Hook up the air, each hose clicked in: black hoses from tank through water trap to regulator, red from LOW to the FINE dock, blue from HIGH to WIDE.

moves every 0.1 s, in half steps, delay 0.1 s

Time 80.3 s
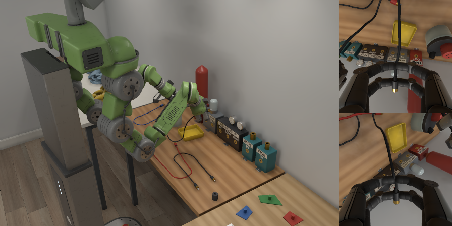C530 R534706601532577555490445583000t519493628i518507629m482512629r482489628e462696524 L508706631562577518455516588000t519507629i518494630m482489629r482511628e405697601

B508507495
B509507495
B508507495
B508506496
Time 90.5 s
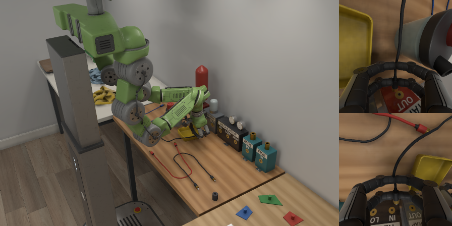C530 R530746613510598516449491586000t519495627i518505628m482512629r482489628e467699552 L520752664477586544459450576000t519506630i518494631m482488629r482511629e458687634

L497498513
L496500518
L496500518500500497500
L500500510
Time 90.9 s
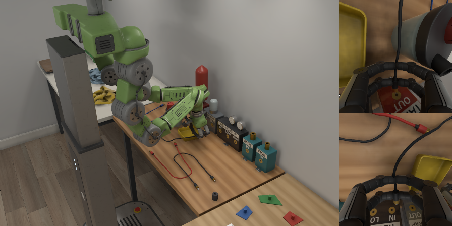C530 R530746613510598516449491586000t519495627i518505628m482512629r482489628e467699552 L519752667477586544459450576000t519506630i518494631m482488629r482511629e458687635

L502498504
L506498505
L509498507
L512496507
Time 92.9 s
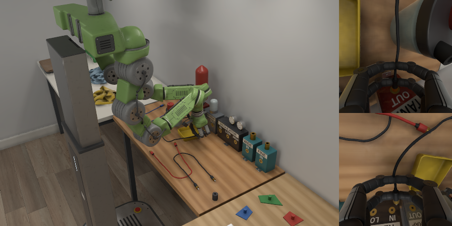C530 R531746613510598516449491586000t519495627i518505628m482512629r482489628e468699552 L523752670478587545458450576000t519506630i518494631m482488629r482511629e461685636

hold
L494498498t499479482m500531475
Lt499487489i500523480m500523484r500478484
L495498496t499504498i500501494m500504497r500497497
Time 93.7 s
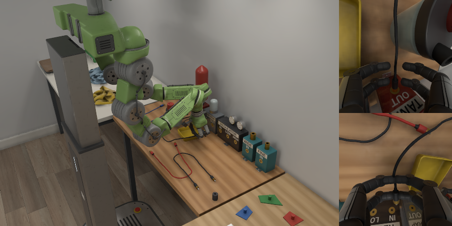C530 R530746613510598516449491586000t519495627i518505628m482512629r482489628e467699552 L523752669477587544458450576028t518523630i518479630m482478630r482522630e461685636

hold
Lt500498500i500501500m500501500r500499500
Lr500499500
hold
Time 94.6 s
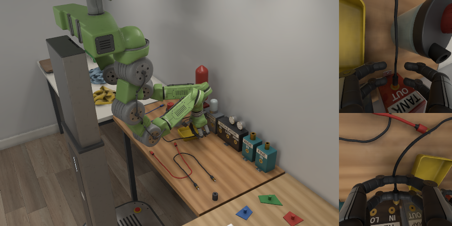C530 R530746613510598516449491586000t519495627i518505628m482512629r482489628e467699552 L524749667478587545458450576033t518524631i518475630m482475631r482525631e461685635

R493498515498500499500 L493416489488504467500
R488498534496500502500 L479416517478504450500
R481500559493500502500 L468416534475504442500
R478502579492500504500 L464420543477504439500
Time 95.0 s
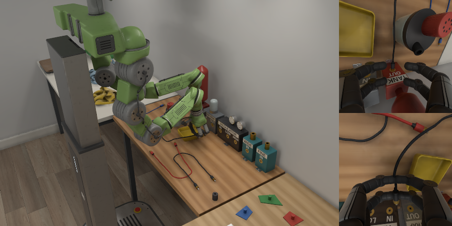C530 R530746616509598515449492586000t519495627i518505628m482512629r482489628e469698554 L524732665500593536450468581033t518524631i518475630m482475631r482525631e448688635

R476504598491500505500 L453428562482496440500
R478506605489500507500 L441440581489488443500
R496514592489500507500 L431462593499482456500
R518522570491500505500 L429482597505476471500
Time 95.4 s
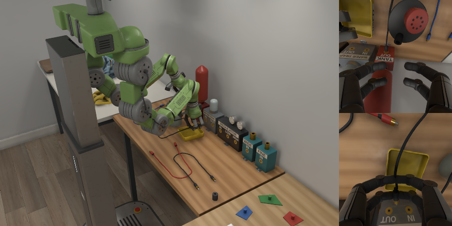C530 R524748636506600507450497586000t519495627i518505628m482512629r482489628e477694569 L515716677540588525442503582033t518524631i518475630m482475631r482525631e425695637

R528522545495500503500 L435496589508476481500
R527518521497500500500 L444500573510478485500
R518510504 L459500552509484489500
L471500533505488494500
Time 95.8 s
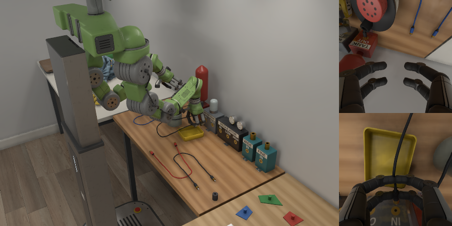C530 R529753647503600501450501587000t519495627i518505628m482512629r482489628e484689582 L501714696550579536431511572033t518524631i518475630m482475631r482525631e413698633

L485500516
L495500503503498500500
hold
hold
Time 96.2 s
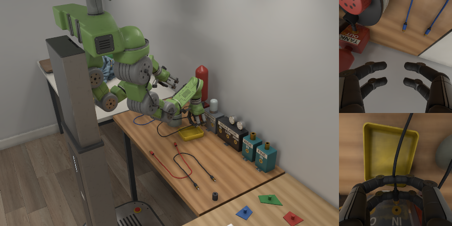C530 R529753647503600501450500586000t519495627i518505628m482512629r482489628e485689582 L498714701550576541428511569033t518524631i518475630m482475631r482525631e412699632

hold
hold
R498498496 L500496497
R498500496 L499496494
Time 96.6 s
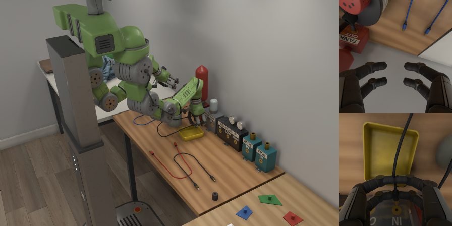C530 R530753647503600501450500586000t519495627i518505628m482512629r482489628e485689582 L498714701550576541428511569033t518524631i518475630m482475631r482525631e412699632

R498500496
hold
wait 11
R506498502500498500500
R511498506499496502500
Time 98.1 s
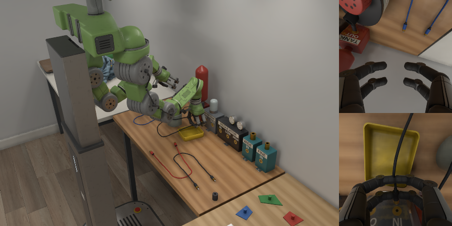C530 R529753646503600501450500586000t519495627i518505628m482512629r482489628e484689581 L498714701550576541428511569033t518524631i518475630m482475631r482525631e411699632

R512496507
R513498506502498501500
R513498506
R512498504
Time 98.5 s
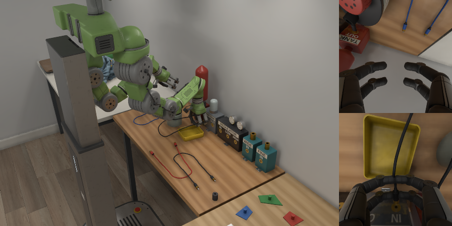C530 R532753648502600501448500585000t519495627i518505628m482512629r482489628e487687584 L498714701550576541428511569033t518524631i518475630m482475631r482525631e411699632

R513496506
R512496507
R515494510
R520492511
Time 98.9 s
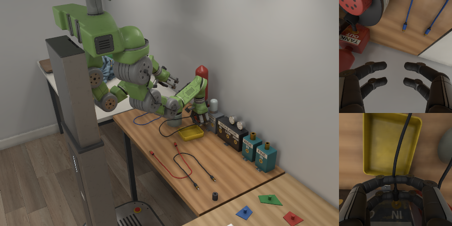C530 R534753649502600501448500585000t519495627i518505628m482512628r482489628e489686585 L497714701550576541428511569033t518524631i518475630m482475631r482525631e411699631

R521492512
R526490515
R530488516
R529490515
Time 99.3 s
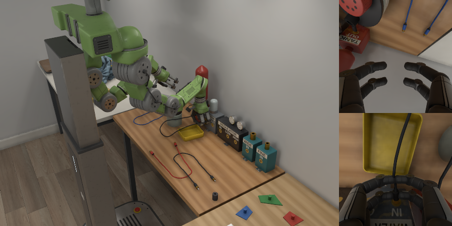C530 R536753650502600501447500585000t519495627i518505628m482512629r482489628e490685587 L497714700550576541428511569033t518524631i518475630m482475631r482525631e412699632

R529488515 L504502501
hold
hold
R518492509
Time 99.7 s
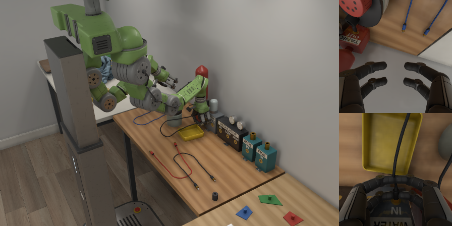C530 R536753650502600501447500585000t519495627i518505628m482512629r482489629e491684588 L497714700551576541428511569033t518524631i518475630m482475631r482525631e412699632

R508494503
R500496497
R494498495
R494498495500500500500
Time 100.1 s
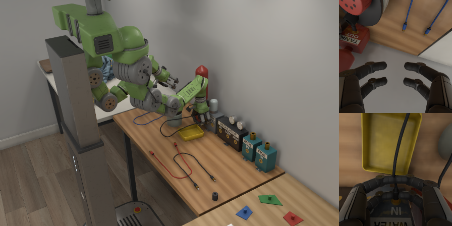C530 R536753650503600502448500585000t519495627i518505628m482512629r482489629e490685586 L498714701550576541428511569033t518524631i518475630m482475631r482525631e412699632

hold
R495498493
hold
Rm500469475
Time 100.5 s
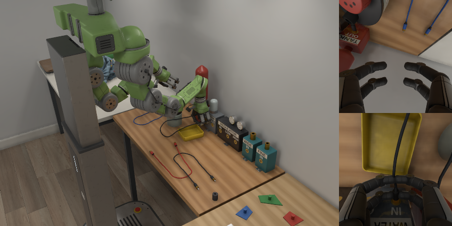C530 R536753650503600502448500585000t519495627i518505628m482512629r482489629e489686586 L498714701550576541428511569033t518524631i518475630m482475631r482525631e412699632

Ri500471475m500470476r500530476
R495500496t500510492i500480484m500478484r500522484
Rt500494501i500501497m500496496r500503496
R495498496t500482504i500517502m500511501r500488501
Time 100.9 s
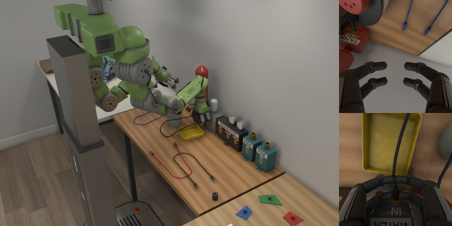C530 R535753650503600502448500585000t519494627i518505628m482512629r482489629e489686586 L498714701550576541428511569033t518524631i518475630m482475631r482525631e411699631

Rt500480505i500522503m500514502r500486502
R498498496t499484503i500521503m500515503r500486503
Rt499495500i500509501m500507501r500494501
Rt500500499i500501500m500501500r500499500
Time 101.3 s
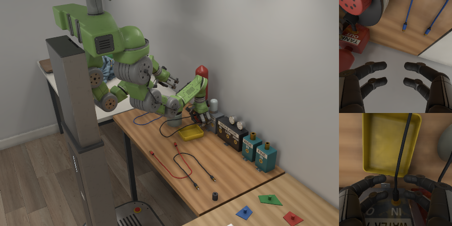C530 R535752650503600502448500585036t518474632i518526631m482525631r482475631e489686586 L498714701550576541428511569033t518524631i518475630m482475631r482525631e411699631

Rt500502499
R498496499 L497498498
R495482496 L488498493496500505500
R496468492501500498500e493506492 L480498487493498509500
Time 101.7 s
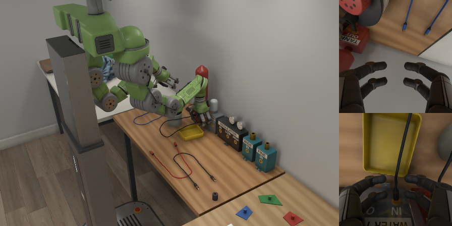C530 R535752650503600501448500585034t518475631i518525631m482525631r482475631e489686586 L497714701550577541428511569033t518524631i518475630m482475631r482525631e411699631

R500452477506504492500e485520473 L472498483487498513500e506490505
R507442459513508487500e487518477 L471496482485498516500e509484507
R521442435522512479500e461538426 L474496485488500516500
R533446414528516471500e449548403 L483498489491500511500
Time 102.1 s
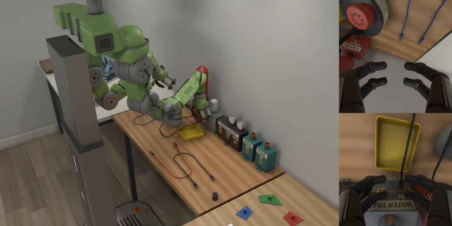C530 R537741645510599508451498587034t518475631i518525631m482525631r482475631e486689580 L492714697542584534426510567033t518524631i518475630m482475631r482525631e412697632

R535450400530522472500e446542404 L491498493495498506500
R541446400530524475500e449526416 L498496496
R543450401528524481500e455518428
R541450403526524483500e459510442
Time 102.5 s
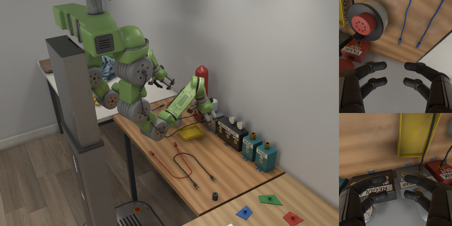C530 R546730624530592526464485592034t518475631i518525631m482525631r482475631e475697560 L490714696538587531425509566033t518524631i518475630m482475631r482525631e414696633

R540450404527524485500e460506453
R539452409526522487500e465504464
R533458419523518490500e472502478
R528466433519516492500e480502487
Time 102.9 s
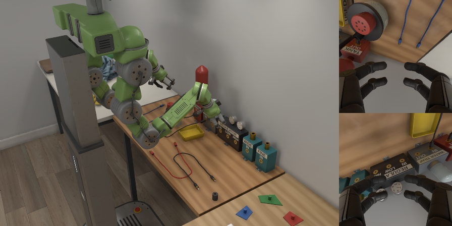C530 R555719605543582538477470592034t518475631i518525631m482525631r482475631e466699549 L490714696538587531425509566033t518524631i518475630m482475631r482525631e414696634

R520474452513512493500e486500492
R512482469509508495500e492500497
R505492484e496500499
Re500500500
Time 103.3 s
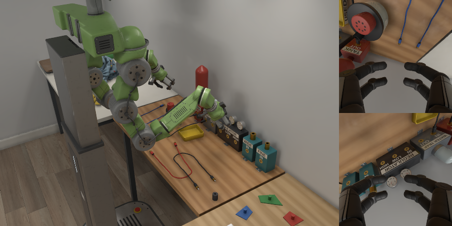C530 R559714596549576542483461591034t518475631i518525631m482525631r482475631e463699547 L490714696538587531425509566033t518524631i518475630m482475631r482525631e414696634

hold
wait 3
R498498499 L497498500
hold
L497500500
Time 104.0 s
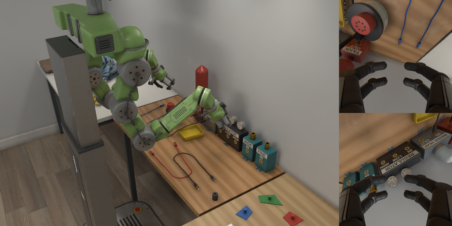C530 R559714596550576542483462591034t518475631i518525631m482525631r482475631e463699547 L490714696538587531425509566033t518524631i518475630m482475631r482525631e414696634

hold
hold
B500500499
L498498499 B500497490
B500491473
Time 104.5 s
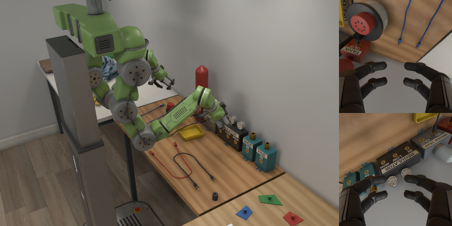C530 R560714594550576541484462591034t518475631i518525631m482525631r482475631e462699546 L491714696538587531426509567033t518524631i518475630m482475631r482525631e415696633

B499484456
B498480445
B498478441
B498480444
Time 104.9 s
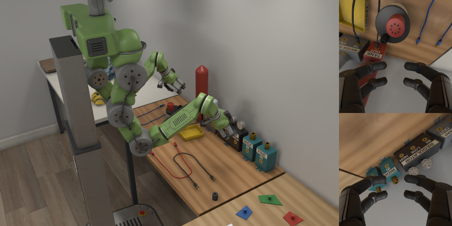C530 R563714570555576534496462592034t518475631i518525631m482525631r482475631e461699537 L508714679542587525435509576033t518524631i518475630m482475631r482525631e423696629

B499484455
B499491473
hold
hold
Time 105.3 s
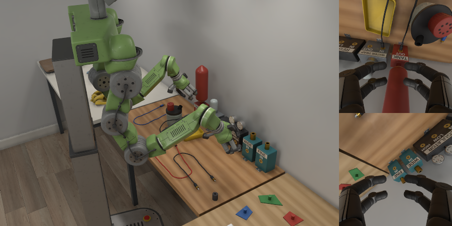C530 R564714547558576528506461592033t518475631i518525631m482525631r482475631e458699525 L522714662544587521444508583033t518524631i518475630m482475631r482525631e432696621

hold
hold
hold
hold
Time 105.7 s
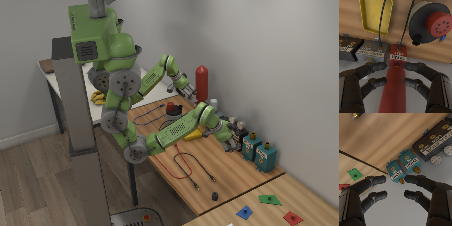C530 R563714549558576528506462592033t518475631i518525631m482525631r482475631e458699525 L521714664545587521444509582033t518524631i518475630m482475631r482525631e432696622

hold
hold
hold
R497498488500502500500 L498516499503508502500t500502500i500498500m500498500r500502500
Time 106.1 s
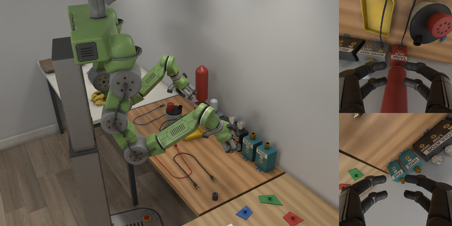C530 R563714549558576528506462592033t518475631i518525631m482525631r482475631e457699525 L521714663545587521444509582033t518524631i518475630m482475631r482525631e432696621

R498498470500506500500 L499536492508516503500t500504500i500497500m500497500r500503500
R498498450502510501500 L501558480511526506500
R497498433502514501500 L500574467515538507500
R496500418499520502500 L505582445515548507500
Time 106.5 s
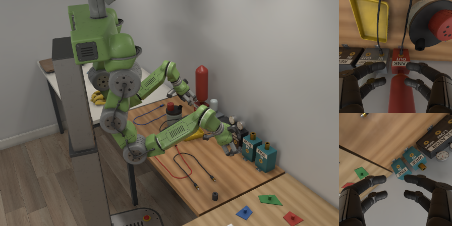C530 R564714541559576526511461591033t518475631i518525631m482525631r482475631e457699525 L522724661544588519457502590039t518528631i518473631m482473631r482527631e429697620

R498500406499524502500 L507578424513554506500
R497500401500526500500 L509560402512554501500
R497498403500528500500 L511538386507550498500
R495498417498526499500 L512518379502544497500
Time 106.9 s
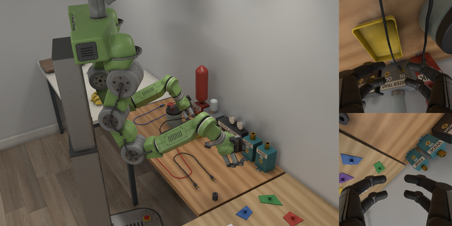C530 R564714521562577515527461588033t518475631i518525631m482525631r482475631e456699525 L524739643547588510494491599040t518528631i518472631m482472631r482528631e422699618

R498498432498522499500 L513504377499542494500
R498500450498516499500 L512498375499540492500
R498498468498512499500 L512496375497540490500
R497500485 L512496375499540489500
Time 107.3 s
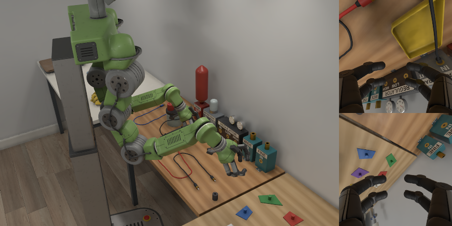C530 R564714507564576506539461583033t518475631i518525631m482525631r482475631e457699525 L527740616552586497524489596040t518528631i518472631m482472631r482528631e419699621

L514498376499538489500
R498498499 L513498377500538487500
L514498376500538487500
L514500376506540492500
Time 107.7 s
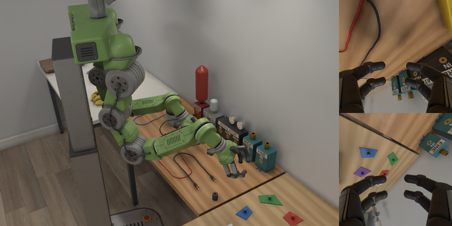C530 R564714505565576504540461583033t518475631i518525631m482525631r482475631e457699525 L531740589556581483549485586040t518528631i518472631m482472631r482528631e423700623

L514502376513540500500
L515508387523540516500
L516510403529540531500
L512510420533536539500
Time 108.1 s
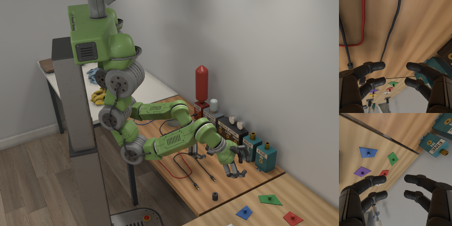C530 R564714505565576504540461583033t518475631i518525631m482525631r482475631e457699525 L535743564544587479573479565040t518528631i518472631m482472631r482528631e437700617

L508514438532532543500
L508518455526526541500
R496498502 L506524469523518536500
L501530483517510526500
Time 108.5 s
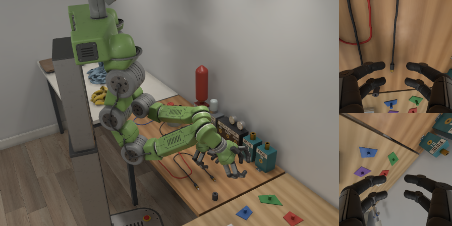C530 R564714505565576504540461583033t518475631i518525631m482525631r482475631e457699525 L536747552512599493589492544040t518528631i518472631m482472631r482528631e462691600

L498528493511504519500
L497518500505502509500
hold
L498498503500500500500
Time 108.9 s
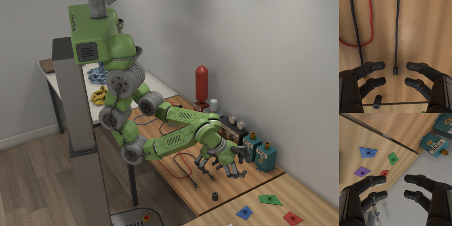C530 R564714505565576504540461583033t518475631i518525631m482525631r482475631e457699525 L536752551500600500591500541040t518528631i518472631m482472631r482528631e472685593

hold
hold
L500514500t500495500i500503500m500503500r500497500
L498528499t500492500i500505500m500505500r500495500
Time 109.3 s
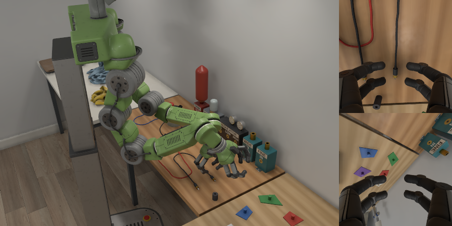C530 R564714505565576504540461583033t518475631i518525631m482525631r482475631e457699525 L536752551500600500591500541040t518528631i518472631m482472631r482528631e472685593

L497536500t500494500i500505500m500505500r500495500
L497538500i500505500m500505500r500495500
L500534500t500504500i500501500m500501500r500499500
L499530502t500498497i500508496m500509496r500492496
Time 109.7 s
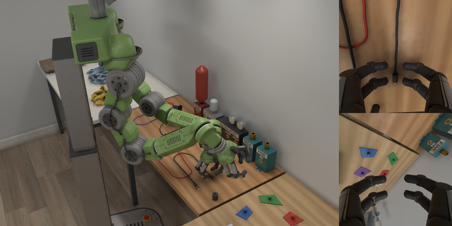C530 R564714505565576504540461583033t518475631i518525631m482525631r482475631e457699525 L536761550500600500591500541027t518521631i518478630m482478631r482522631e473685592

L499516502t500500499i500501500m500501500r500499500
Lt500497499i500505498m500505498r500495498
Lt500494499i500508497m500508497r500492497
Lt500495499i500508498m500507498
